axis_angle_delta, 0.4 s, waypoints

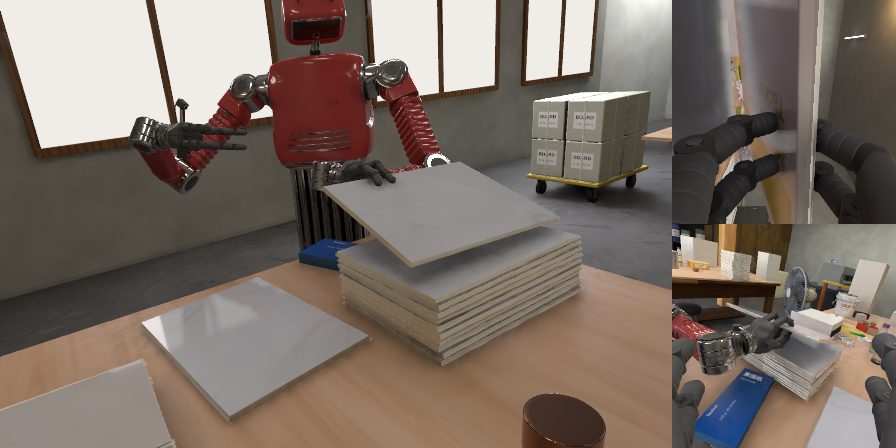R 524 -120 335, 16 98 -7, 97 -15 21, 126, tips 18 -74 147, 18 74 147, -18 74 147, -18 -74 147. L 608 261 223, 71 70 4, -3 -2 100, 6, tips 19 11 147, 18 -11 145, -18 -10 145, -18 12 147. Camera 1534 369 455, -92 -22 -31, -20 98 -9

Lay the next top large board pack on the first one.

right position: 0.0 0.0 0.0
left position: 0.0 0.0 0.5; rotation: 0.97 -0.20 -0.15 1.5; gripper: 0.0; thumb: 0.0 -2.9 -1.7; index: 0.0 3.7 -2.4; middle: 0.0 3.5 -2.1; ring: 0.0 -3.9 -2.8
